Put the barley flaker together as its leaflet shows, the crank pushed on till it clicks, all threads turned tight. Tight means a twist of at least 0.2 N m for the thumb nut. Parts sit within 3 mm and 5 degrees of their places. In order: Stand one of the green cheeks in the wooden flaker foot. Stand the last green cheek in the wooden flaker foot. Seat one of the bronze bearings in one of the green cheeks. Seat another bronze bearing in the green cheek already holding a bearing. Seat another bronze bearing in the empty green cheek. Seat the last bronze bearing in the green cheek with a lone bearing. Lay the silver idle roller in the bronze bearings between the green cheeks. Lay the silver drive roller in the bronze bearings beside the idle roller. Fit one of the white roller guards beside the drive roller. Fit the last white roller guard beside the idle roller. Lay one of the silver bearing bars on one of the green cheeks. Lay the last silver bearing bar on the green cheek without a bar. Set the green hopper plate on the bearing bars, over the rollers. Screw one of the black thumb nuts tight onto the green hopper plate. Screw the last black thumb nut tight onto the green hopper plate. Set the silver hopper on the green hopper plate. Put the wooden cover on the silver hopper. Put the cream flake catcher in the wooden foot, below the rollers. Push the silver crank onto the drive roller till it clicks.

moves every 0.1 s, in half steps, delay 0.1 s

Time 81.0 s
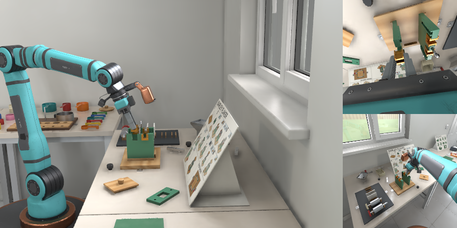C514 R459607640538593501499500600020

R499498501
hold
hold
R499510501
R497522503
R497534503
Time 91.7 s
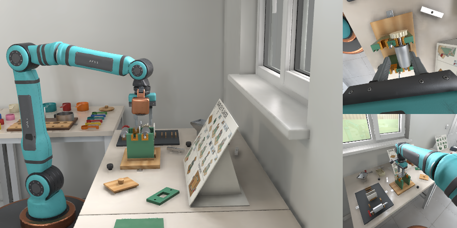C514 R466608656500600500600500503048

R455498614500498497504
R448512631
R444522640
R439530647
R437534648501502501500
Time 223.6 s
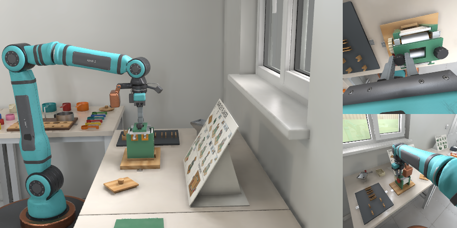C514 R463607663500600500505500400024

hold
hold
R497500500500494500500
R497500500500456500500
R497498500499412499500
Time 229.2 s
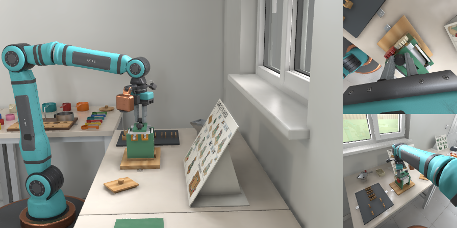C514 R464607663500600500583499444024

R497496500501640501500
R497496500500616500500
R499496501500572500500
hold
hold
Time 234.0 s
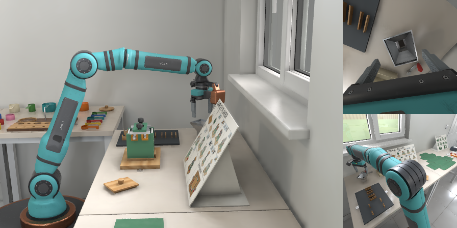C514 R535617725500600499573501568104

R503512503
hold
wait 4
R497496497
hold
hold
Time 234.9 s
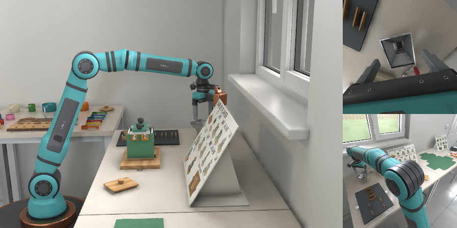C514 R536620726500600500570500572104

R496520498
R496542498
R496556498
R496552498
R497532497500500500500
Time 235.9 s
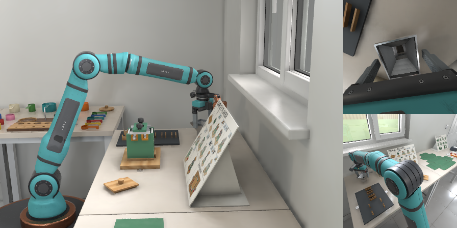C514 R535630725500600500570500572104

R499496499500500500460
R499498499500500500490
R499498499500500500490
R497498500500500500490
hold
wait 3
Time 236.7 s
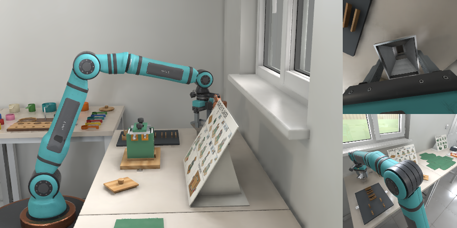C514 R535630725500600500570501572079

R495474494500502500500
R489450488500506500500
R470430470501512499500
R450424451501518499500
R427422426500526500500
R411418405501530501500
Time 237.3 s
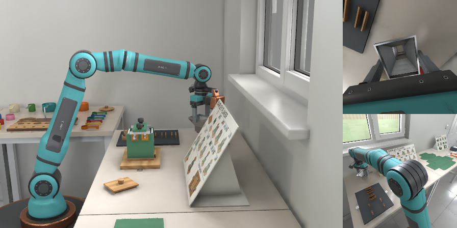C514 R532621722500600500574500568079

R400418393500532503500
R394418389501530501500
R392422387499530501500
R391424386499530501500
R390426384499530501500
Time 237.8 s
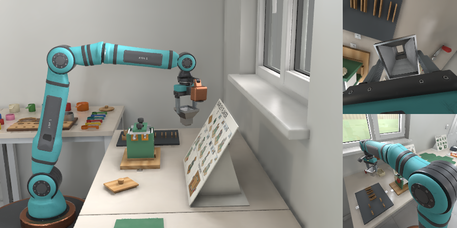C514 R512605701500600501587500550079

R390426384499530501500
R388428383499530501500
R388430383499532501500
R388436383499532501500
R388444385499532501500
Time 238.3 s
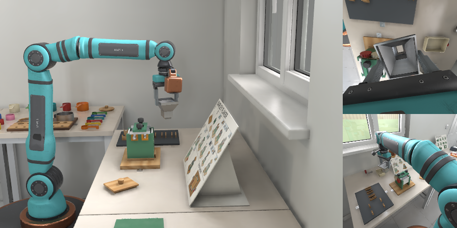C514 R489590677500600501596500529079

R396460394499530501500
R408476408499528501500
R426498427497522500500
R443516443497520500500
R462532464497514500500
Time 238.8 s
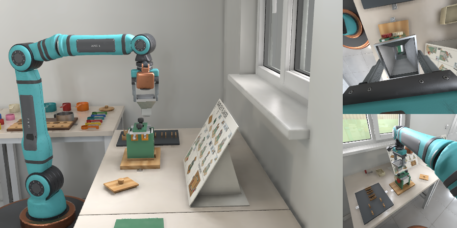C514 R469583656500600502600500508079

R477540478497510500500
R489532491
hold
hold
hold
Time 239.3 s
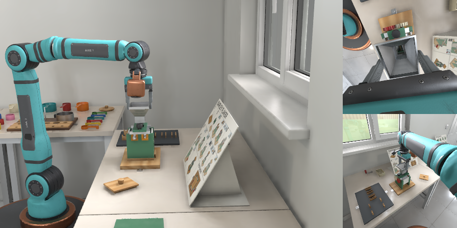C514 R464590651500600500600500501079

hold
hold
hold
R497498503
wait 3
R499508501
R499518501
R497528500
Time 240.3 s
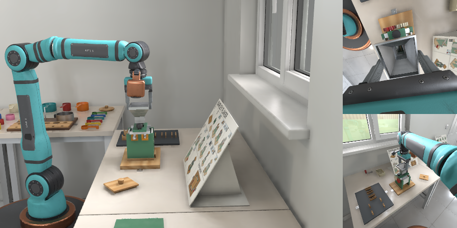C514 R464590651500600500600500501079

R497526500
R497518500
hold
hold
R500502500500500500514
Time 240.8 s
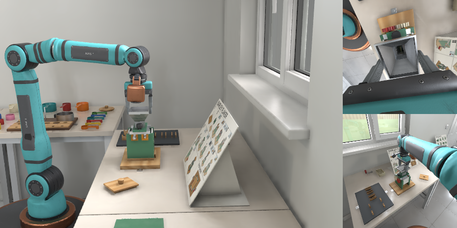C514 R463595651500600500600500501079

hold
hold
hold
hold
hold
R497468497
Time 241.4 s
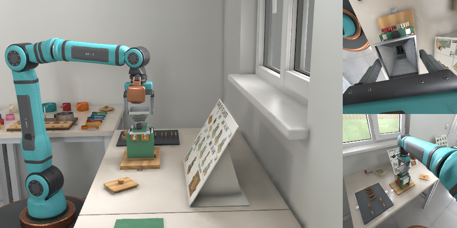C514 R464595651500600500600500501093

R496444490499500499491
R492436456500502494500
R487456417500502492485
R479496376500500492500
R473530354499498496487
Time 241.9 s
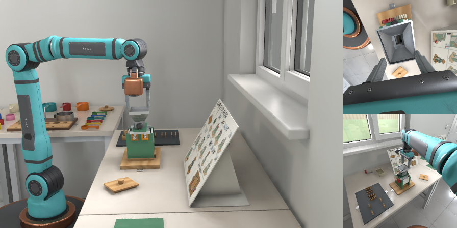C514 R463587643503600500600497501069

R468564348499496499500
R468584351499496501488
R467596357498496504500
R467600360498496504500
R467604362498496504500
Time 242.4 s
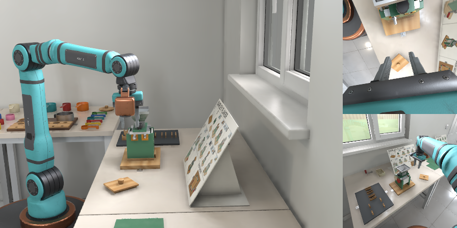C514 R456601612503600501600497503044

R467606365498494504500
R471606378
R476604393497496503500
R482594424497496503500
R487582453
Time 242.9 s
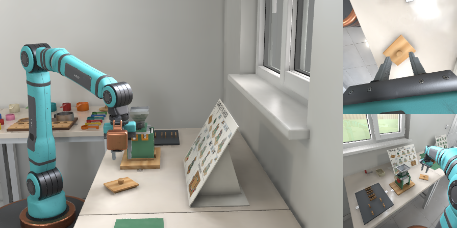C514 R451623586501600501600499507044

R492554480
hold
R499508501
hold
hold
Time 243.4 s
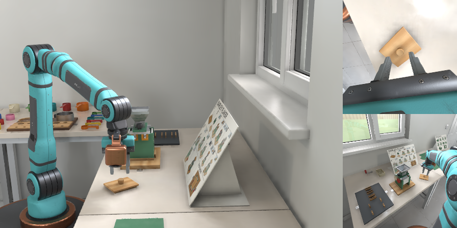C514 R450632581500600500600500508044

R499498501
R498508504
R498530504
R500546506
R501552504
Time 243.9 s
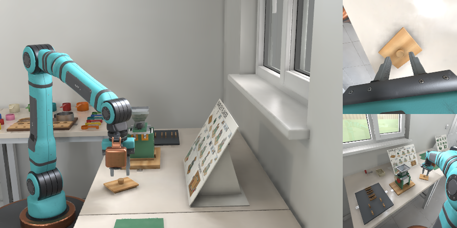C514 R450635582500600500600500508044

R500540503
R498522504
R497506503
hold
hold
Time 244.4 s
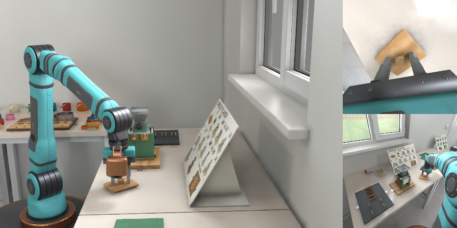C514 R450642582500600500600500508044

R499498501500500500460
R499498501500500500460
R500498503500500500468
hold
hold
hold
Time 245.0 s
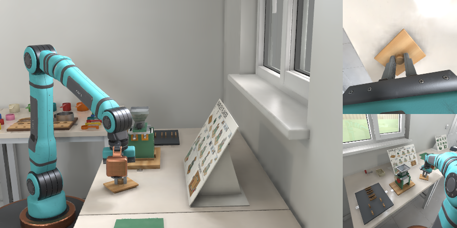C514 R450642582500600500600500508020

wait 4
R501468507500496500500
R502436514500490500500
R504400531501478499500
R507380550503468500500
R512368570506460500500
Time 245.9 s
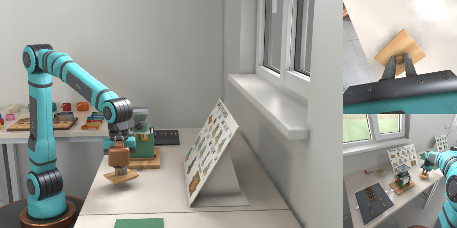C514 R450632585500600501599500515020

R516360586506456500500
R518362597506452500500
R518362603506450500500
R519366610506450500500
R520370614506450500500
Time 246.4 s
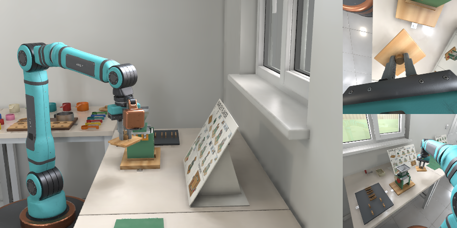C514 R454603603499600503588499547020

R521382624504452502500
R523398633503452500500
R525426644500454500500
R528452650497456497500
R527476643496462496500
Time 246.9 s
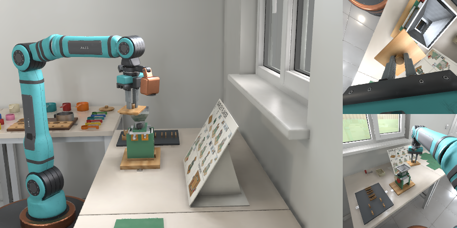C514 R459582630497600504567499574020

R525492626495466494500
R517508590496474496500
R511522557499482496500
R506520527
R502512511
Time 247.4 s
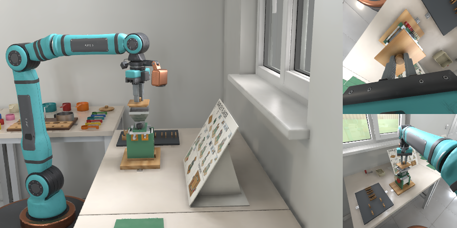C514 R464582651500600500550500587020

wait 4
R497498500
hold
hold
R496508498
R497518497
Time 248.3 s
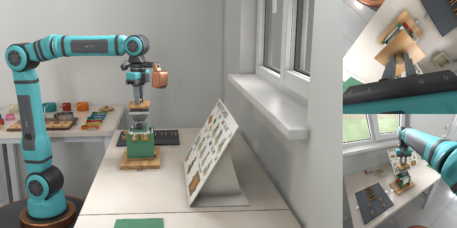C514 R464584651500600500549500587020

R497526497
R497524500
R499516501
hold
R499502501
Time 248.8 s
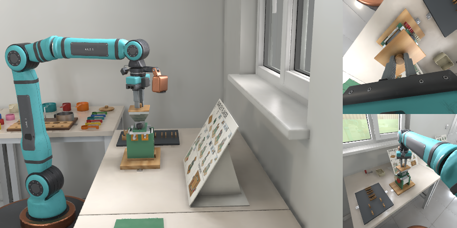C514 R464588651500600500549500587020

hold
hold
R499502501500500500512
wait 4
R499500501500500500500
hold
hold
R499476501
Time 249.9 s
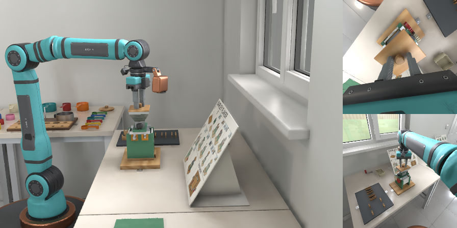C514 R464588651500600500549500587033

R501456501
R514446506497508500500
R529456514497514500500
R553476522494522500500
R571492530494526500500
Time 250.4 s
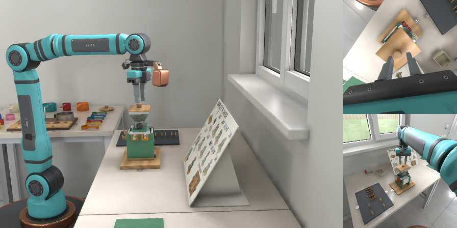C514 R466581652500600499552501585032

R597516542496532498500
R616534551496536498500
R630554557497538497500
R636564560494538497497
R634570562496538496500
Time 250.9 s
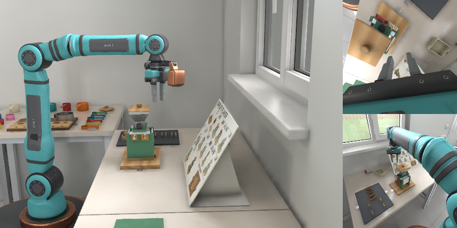C514 R486585660500600496570503571032

R636572560496538496500
R634576559496538496500
R635578556497538497500
R633580552497538497500
R634580546500538497500
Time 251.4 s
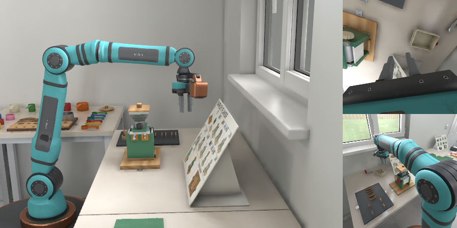C514 R515601673500600492587504549029

R633582536501540499500
R629582526506540497500
R611580510509538498500
R589572497512536495500
R559566490512528495500
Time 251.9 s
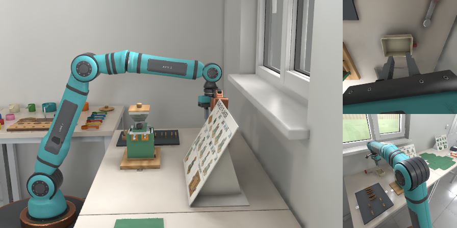C514 R543619680498600494598503522029

R534560490510522496500
R514540495
hold
R499502499
hold
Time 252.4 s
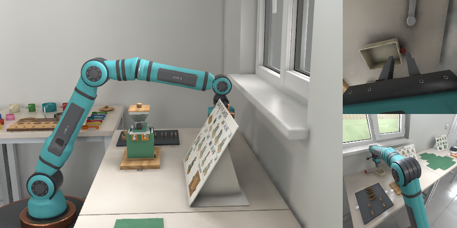C514 R552630679499600500600501507029

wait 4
R497496497
hold
hold
hold
R496516498
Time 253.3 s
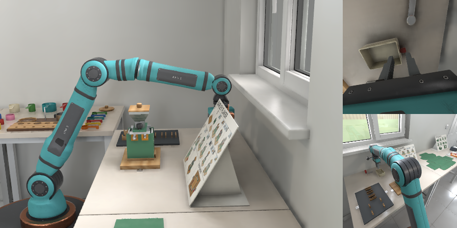C514 R551630678500600500600500507029

R494534500500502500500
R494546500
R497540500
R497524500
R499510499
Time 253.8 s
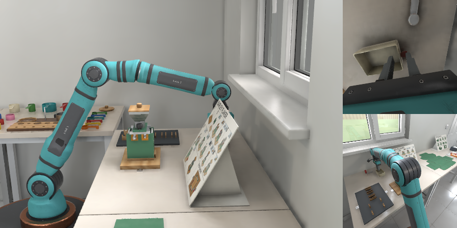C514 R551637679499600500600501506029

hold
R497500500500500500470
hold
hold
hold
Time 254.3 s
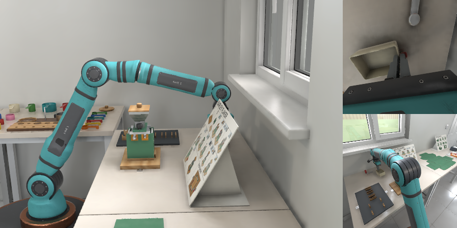C514 R551638679500600500600500506002

hold
hold
R492472500500490500500
R480444505500476500500
R453418513500452500500
R424410523500432500500
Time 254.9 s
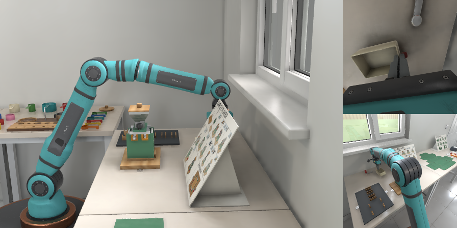C514 R549633679499600500599501514002

R397416529500420500500
R379420534500414500500
R368426536501414501500
R361428540501412501500
R355432540501412501500
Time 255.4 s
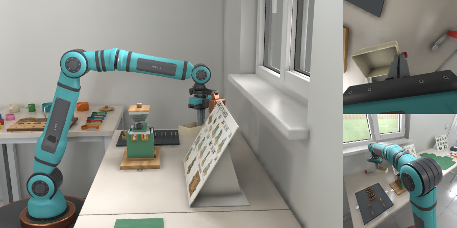C514 R527617686500600499574500567002

R352434539501412501500
R345436538501412501500
R343440535501414501500
R337444532501414501500
R334450529503414500500
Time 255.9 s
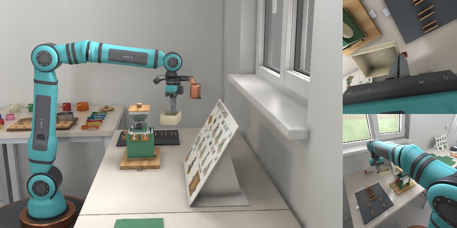C514 R496604694500600500519500598002

R329458520504414502500
R327466511506416503500
R325476497504416504500
R324486484504418504500
R329502463504420504500
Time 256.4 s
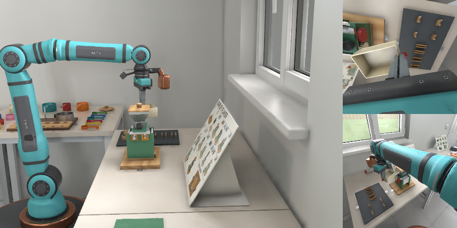C514 R460597697498600502458498591002

R334516445505422506500
R348534422504422507500
R363548405503424506500
R387564387501426504500
R411576375499430501500
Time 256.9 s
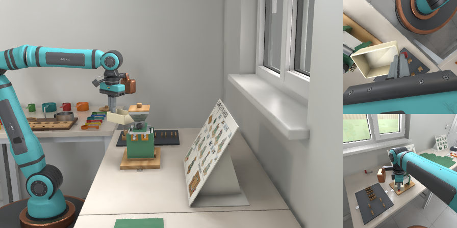C514 R428602683494600503415493552002

R443588366497434500500
R471596364496438496500
R500598378496448493500
R520592400498458489500
R526580433498472491500
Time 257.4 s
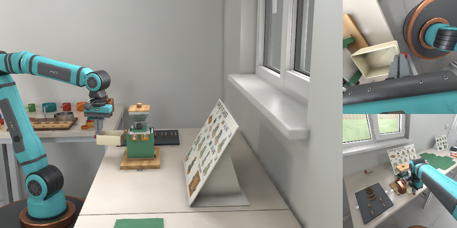C514 R419622657496600501401496509002

R520566460499484493500
R511544482499492496500
hold
hold
hold
